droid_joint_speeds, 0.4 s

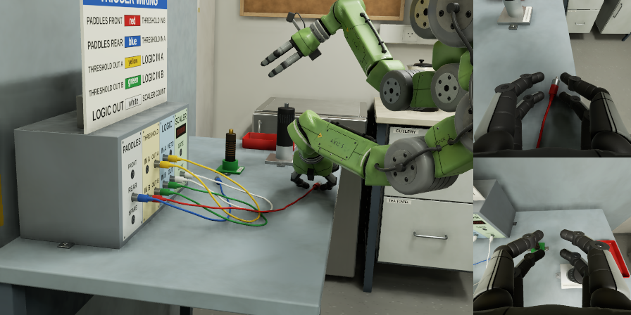R joints 52 -26 95 63 75 -113 92, 494 -470 1165, 79 0 -62, 0 -100 0, 26, tips 18 -21 147, 18 21 147, -18 21 146, -18 -21 147. L joints -47 -21 64 54 59 -73 57, 340 -280 907, -2 -78 -62, -100 3 0, 24, tips 18 20 147, 18 -20 147, -18 -21 146, -18 21 147. Torso joints 735. Base. Camera 246 1156 1300, 20 -95 -23, -98 -21 3

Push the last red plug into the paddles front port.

[0.00, 0.00, 0.00, 0.00, 0.00, 0.00, 0.00, 0.79, 0.000, 0.000, 0.000, 0.000, 0.000, 0.000, 0.000, 0.000, 0.000, 0.000, 0.000, 0.000, 0.00, 0.00, 0.00, 0.00, 0.00, 0.00, 0.00, 0.94, 0.000, -0.012, 0.000, 0.000, 0.010, 0.000, 0.000, 0.010, 0.000, 0.000, -0.003, 0.001, 0.000, 0.000, 0.000, 0.000]
